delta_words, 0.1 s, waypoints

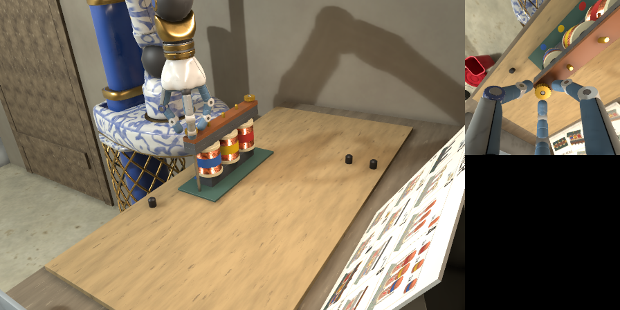R -116 321 759, 0 100 -1, 94 0 -33, 36, tips 0 -26 146, 23 13 146, -23 13 147. Base. Camera 498, -4 46 89, 100 9 0

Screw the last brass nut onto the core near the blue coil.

R down 1 ccw 40 close 1t500500500i500500500m500499500 B500500500
